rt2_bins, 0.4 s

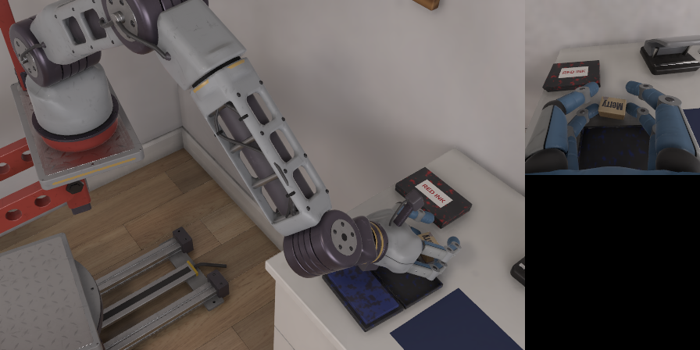R 733 -620 35, 86 6 -50, 7 -100 0, 38, tips 18 -27 147, 18 27 147, -18 27 147, -18 -28 147. Base. Camera 243 -1018 762, 31 63 -71, 90 -44 0

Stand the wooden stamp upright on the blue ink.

0 128 128 130 128 128 128 255 128 141 123 128 108 120 128 107 120 128 148 120 128 128 128
